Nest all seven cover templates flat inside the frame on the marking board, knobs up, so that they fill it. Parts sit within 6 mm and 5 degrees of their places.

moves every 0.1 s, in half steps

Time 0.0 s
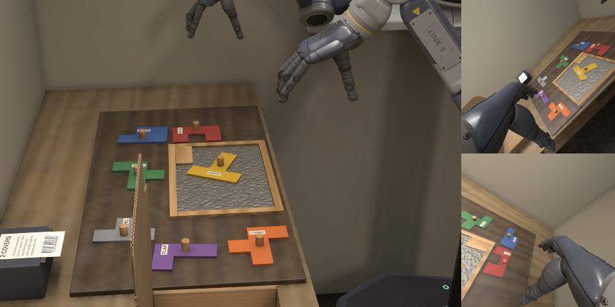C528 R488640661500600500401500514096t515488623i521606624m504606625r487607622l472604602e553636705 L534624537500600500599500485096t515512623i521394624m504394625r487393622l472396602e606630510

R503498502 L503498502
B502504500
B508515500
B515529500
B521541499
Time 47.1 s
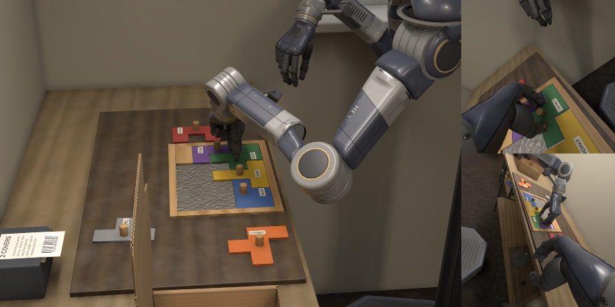C528 R539675675500600500438500421027t515526624i524568626m506568626r490540566l479539560e611672699 L499694616505600500505500400036t515478624i524428626m506427625r490460566l478461560e536658526

Lt500494499i500506499m500505499r500500499l501500499
Lt500500501i500501500m501500500r500501500l501500500
Lt500498500i500502500m500501500r500500499l500500499
Li500499500r500500501l500500501
Lt500496500i500501500r500499500l500499500
Lt500500501i500499500r500500501l500500501
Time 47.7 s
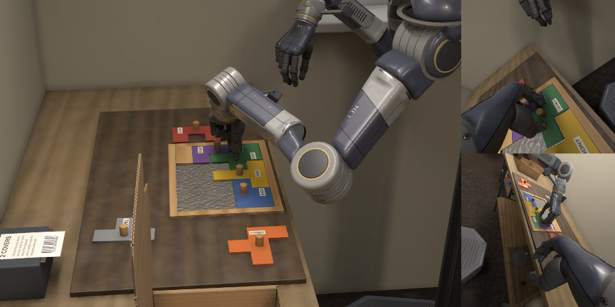C528 R539675675500600500438500421027t515526624i524568626m506568626r490540566l479539560e611672699 L499694616505600500505500400027t515474624i524433625m506431625r490460566l479461560e536658526

L501496498t500501500
L501482498
L503464500500498500500
L495452509500482500500
L488448519500462500500e480482503
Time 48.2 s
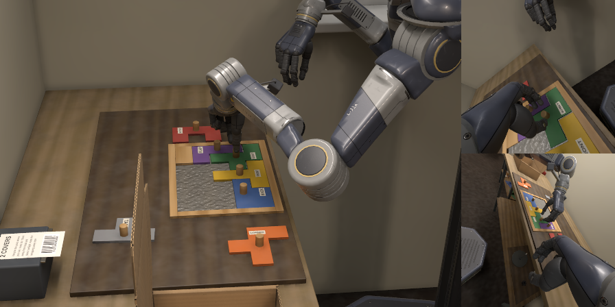C528 R539675675500600500438500421027t515526624i524568626m506568626r490540566l479539560e611672699 L498688616505600501511500401028t515475624i524432625m506431625r490460566l478461560e535656526

L482462529500446503500
L479482534500434503500
L478494539499428502500
L476498537499428502500
L475498539499428502500
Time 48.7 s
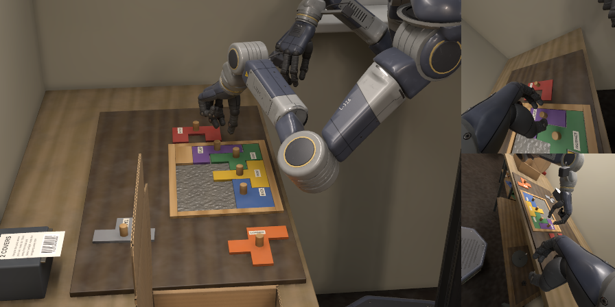C528 R539675675500600500438500421027t515526624i524568626m506568626r490540566l479539560e611672699 L492683626503600502565500424028t515475624i524432625m506431625r490460566l478461560e531656534

L476500537499428502500e477496566
L476500537499428502500e475490574
L476498537499428502500e478486584
L476498537499428502500e479482593
L476500537499428502500e483476598
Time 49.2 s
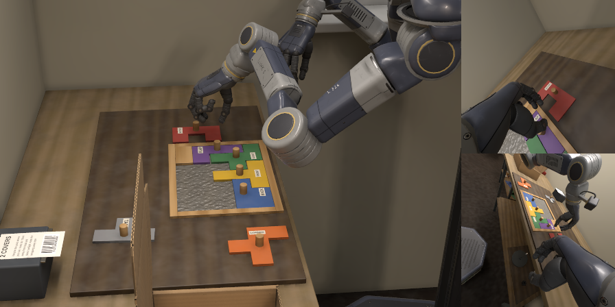C528 R539675675500600500438500421027t515526624i524568626m506568626r490540566l479539560e611672699 L485683636501600502598500481028t515475624i524432625m506431625r490460566l478461560e525654555

L474500538499428502500e489470603
L474498538499430502500e498462607
L476498537498430499500e507456609
L478500536498430499500e516450613
L480508530499440502500e523452601
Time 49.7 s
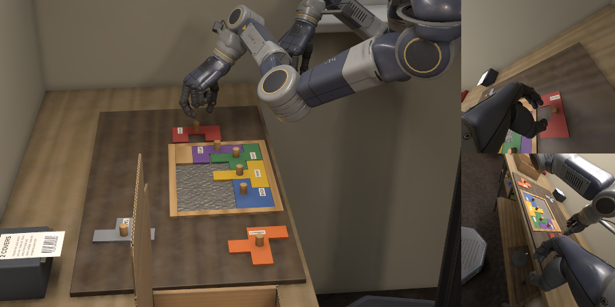C528 R539675676500600500438500421027t515526624i524568626m506568626r490540566l479539560e611672699 L478683646500600501592499540028t515475624i524432625m506431625r490460566l478461560e525643585

L484516523499452502500
L491522511500470500500
L497524500500486500500
L499516494
hold
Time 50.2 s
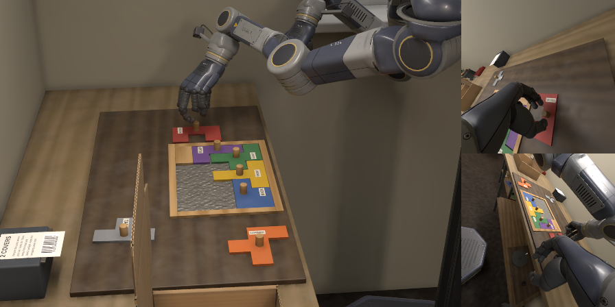C528 R539675676500600499438500421027t515526624i524568626m506568626r490540566l479539560e611672699 L475688651500600500574500567028t515475624i524432625m506431625r490460566l478461560e530637598

hold
hold
L501512498t500498500i500503500m500502500
L501524498t500496500i500504500m500504500
L502526497i500504500
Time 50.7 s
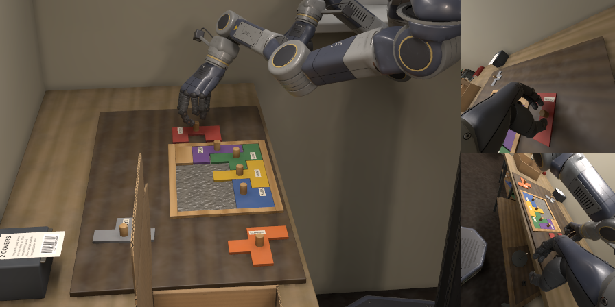C528 R539675676500600499438500421027t515526624i524568626m506568626r490540566l479539560e611672699 L475691651500600500575500566024t515473624i524434625m506433625r490460566l478461560e531637598

L501520496t500496500i500504500m500504500
L502512497t500497500i500504500m500504500
L502506497t500497500i500504500m500504500
Lt500497500i500505500m500504500
Lt500497500i500505500m500504500
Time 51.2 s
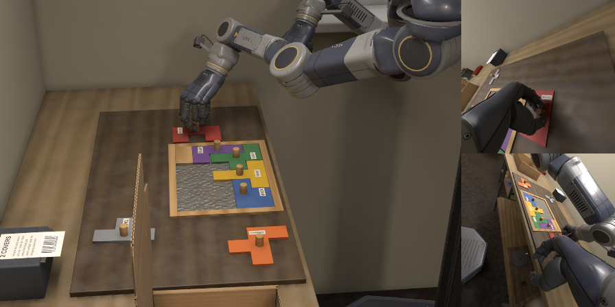C528 R539675676500600499438500421027t515526624i524568626m506568626r490540566l479539560e611672699 L475694650500600500575500566013t515468624i524441625m506439625r490460566l478461560e532639598

Lt500497500i500505500m500504500
Lt500501500i499500500m500504500
Lm500504500
L501494498t500495499i499503499m500500499r500500499l500500499
L501478498t501490498i500506499m500501499r500500497l501500497
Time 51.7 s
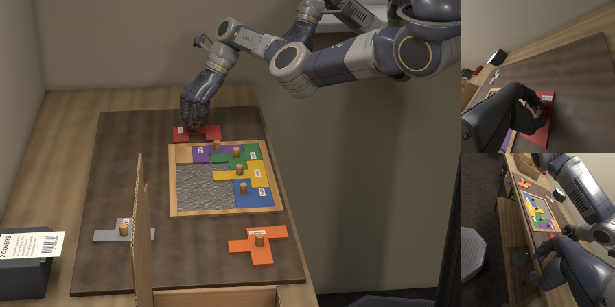C528 R539675676500600499438500421027t515526624i524568626m506568626r490540566l479539560e611672699 L475694651500600500575500566011t515469624i523442626m506443625r490460566l478461560e532638598

L504458495500502500500t500493498i500504499m500499499
L503444482500516500500m500501500r500500497l501500497
L504442465500532500500t501494498i499505498m500503499r500500497l500500497
L505460448500548500500t502493498r500500497e463536398
L508482438500560500500t502492498i499506498m500504498r500500497l500499498e470542381
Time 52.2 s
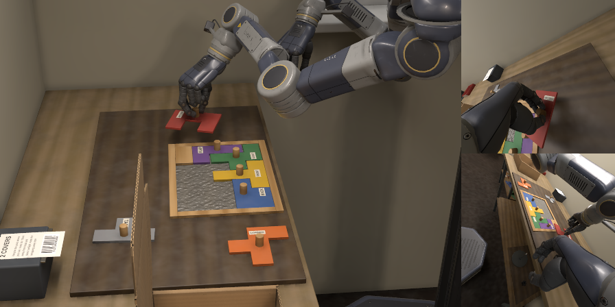C528 R539675676500600499438500421027t515526624i524568626m506568626r490540566l479539560e611672699 L475682644499600500587501548009t515467624i524443626m506443625r490460561l479461555e524643583

L510496435501568498500t502491498r500500497l501499498e484546374
L510496432501572498500i498506498l501499498e499542373
L510496432500572500500r500499498l500499498e511536375
L510496432500574500500r500499498e522530380
L509500429500574500500e529524386
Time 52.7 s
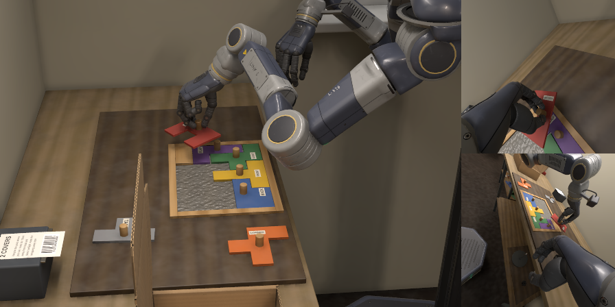C528 R539675676500600499438500421027t515526624i524568626m506568626r490540566l479539560e611672699 L477681624500600500597500477008t515466624i524443626m506443625r490459557l479459552e525654549

L508498428500572500500r500499499l500499499e535516393
L507498429500572500500e536508404
L507498429500574500500e536500417
L507498429500574500500i499507498r499499499e532492429
L508500428498574499500
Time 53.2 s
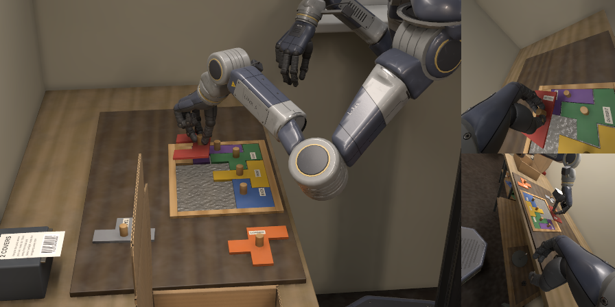C528 R539675675500600500438500421027t515526624i524568626m506568626r490540566l479539560e611672699 L479681605500600500561500421008t515466624i524443626m506443625r490458556l478458551e535655524

L508500428498574499500
L507498429500574500500
L507498429500574500500
L508498431500574500500
L508498431500576500500
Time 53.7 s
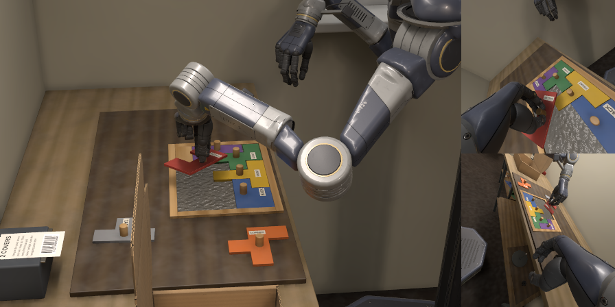C528 R539675675500600500438500421027t515526624i524568626m506568626r490540566l479539560e611672699 L481681586500600500496500400008t515467624i524444626m506443625r490458556l478458551e536650516

L508500431500576500500t503490497r500499500
L508498431500574500500e472462501
L508498433499574502500e468456503
L508504438497568500500
L506512446498558499500
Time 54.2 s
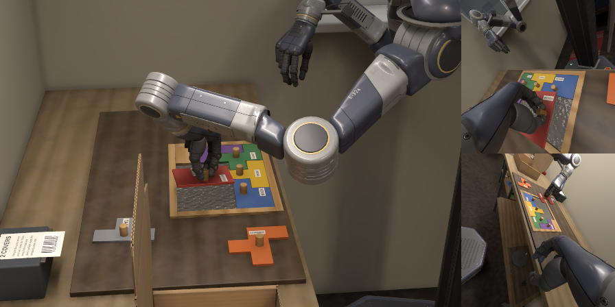C528 R539675675500600500438500421027t515526624i524568626m506568626r490540566l479539560e611672699 L482682568499600500436500423008t516466624i524443626m506443625r490457556l478458551e530641516

L505518464500540500500
L503524482499520502500
L503520492497508500500
hold
hold
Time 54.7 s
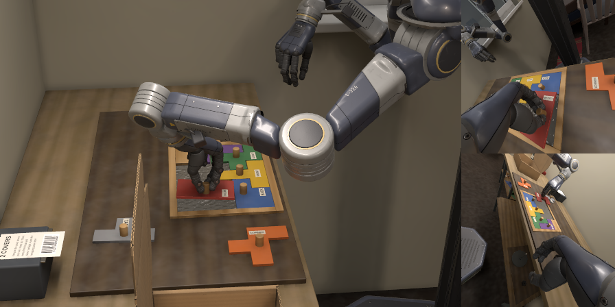C528 R539675675500600500438500421027t515526624i524568626m506568626r490540566l479539560e611672699 L482686564499600500425499433008t516466624i524443626m506443625r490457556l478458551e528640518

hold
hold
L502498501
Li498508497
L503500502
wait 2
L501498498m500502499r500501501
Li499505498
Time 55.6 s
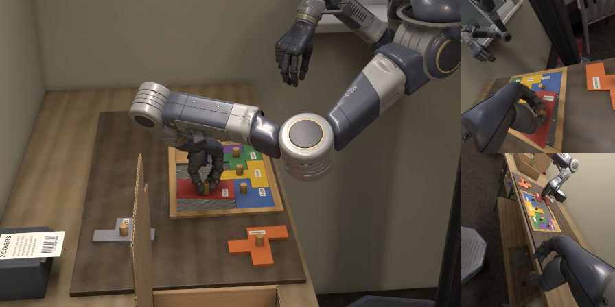C528 R539675675500600500438500421027t515526624i524568626m506568626r490540566l479539560e611672699 L482687564499600500425499433008t516466624i524444626m506443625r490458557l478458551e528641518

Lr500501502
hold
Lt502491498i498506498m500503499r500501501
Lr500501501
hold
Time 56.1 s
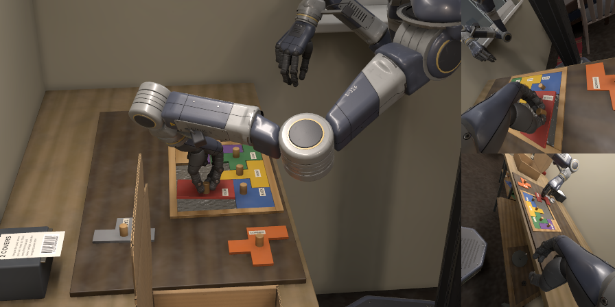C528 R539675675500600500438500421027t515526624i524568626m506568626r490540566l479539560e611672699 L482686564499600500425499433008t516466624i524443626m506443625r490459559l478458551e528640518

hold
hold
hold
L501502498507496498500
L500506497512492494500
L502512497512494494500
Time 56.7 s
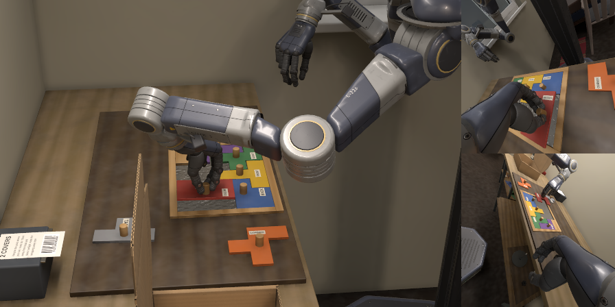C528 R539675675500600500438500421027t515526624i524568626m506568626r490540566l479539560e611672699 L482687564501600504427504431008t516466624i524443626m506443625r490459559l478458551e529642518

L502516497508496496500
L501518498
L502516501
L503512502
L503510500
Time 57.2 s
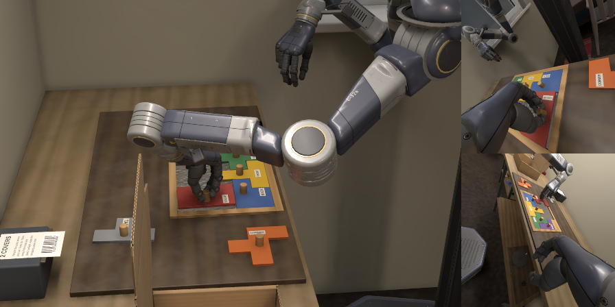C528 R539675675500600500438500421027t515526624i524568626m506568626r490540566l479539560e611672699 L482692564503600508429508430008t516466624i524443626m506443625r490459559l478458551e530644519

L501510498
L501508498
L501506498
L502504497
hold
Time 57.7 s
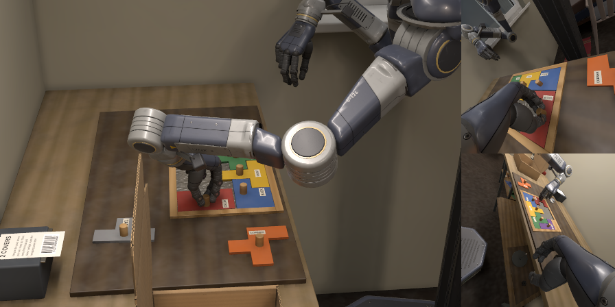C528 R539675675500600500438500421027t515526624i524568626m506568626r490540566l479539560e611672699 L482694564503600508429508430008t516466624i524443626m506443625r490459559l478458551e530645519

L504500498
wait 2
Lt501493498i499505498m500502499r500501501
Lt500498500i500502500m500501500r500501500
Lt500501500i500499500m500499500r500499500
Lt500502500i500498500m500498500r500499500
Lt500503500i500495500m500496500
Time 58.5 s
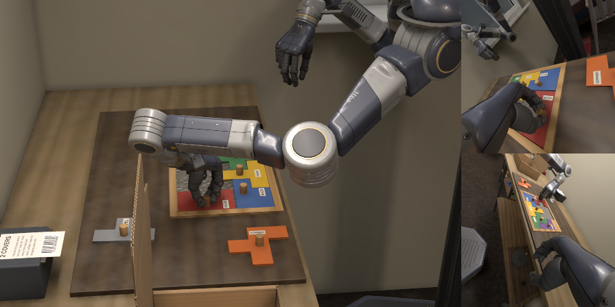C528 R539675675500600500438500421027t515526624i524568626m506568626r490540566l479539560e611672699 L483694564503600508429508430012t516468625i524441626m506441625r490459559l478458551e530645519

Lt500504500i500495500m500495500
Lt500511500i499491500m500489500r500500502l500501501
Lt500518500i499482499m500483500r500500504l500502505
Lt499524500i499482500m500480501l500501504
Lt500527500i500474500m500478501r500499503l500501502
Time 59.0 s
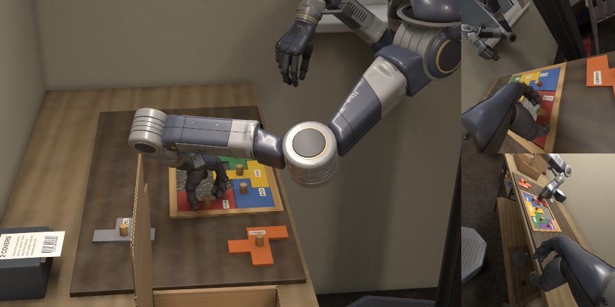C528 R539675675500600500438500421027t515526624i524568626m506568626r490540566l479539560e611672699 L483694564503600508429508430054t515489625i523420626m506419626r490459563l478460555e530645519

Lt500532497i500476500m500475500r500500502l501501503
Lt501526495i500481499m500479500r500500502l501501504
Lt500513497m500486499
Lt500501500i500496498r500501501
Lt499482503i500507500m500510499r500501501
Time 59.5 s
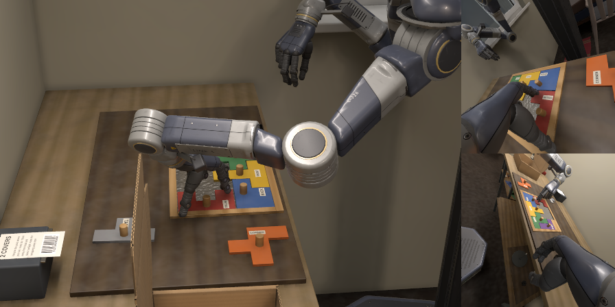C528 R539675675500600500438500421027t515526624i524568626m506568626r490540566l479539560e611672699 L483694564503600508429508430096t515515622i523398626m507394625r490459565l479461559e530645519

Lt500484503i500510500
Lt500486501m500512500
Lt500488500i501509499m500512500
Lt500487500i501510500m500512500
Lt500486500i500511500m500512500
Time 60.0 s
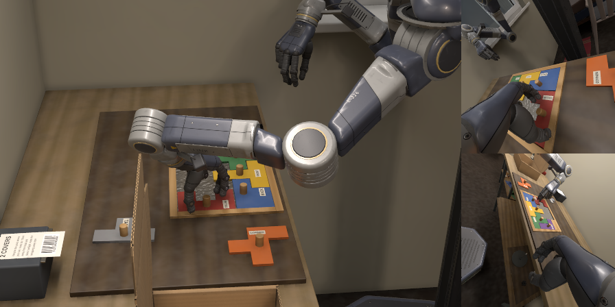C528 R539675675500600500438500421027t515526624i524568626m506568626r490540566l479539560e611672699 L483694564503600508429508430061t515492624i524415626m506416625r490460566l479461559e530645519

Lt500487500i500512500m500512500
Lt500489500i500512500m500512500
Lt500490500i500511500m500510500
Lt500492500i500506500m500505500
Lt500497500i500503500m500503500
